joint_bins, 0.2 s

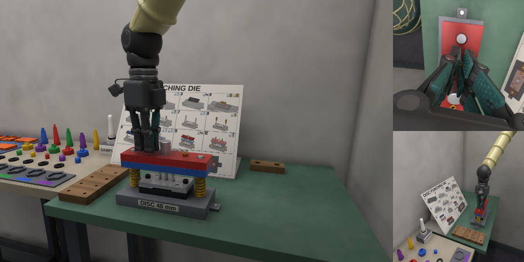R joints 145 38 19 129 -67 -45 -13, 563 -263 944, -2 0 -100, 92 -39 -2, 6. Torso joints 634. Base. Camera 21 -428 1114, 97 8 -24, 8 -100 0

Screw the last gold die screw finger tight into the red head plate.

132 114 117 128 141 142 203 0 129 128 128 128
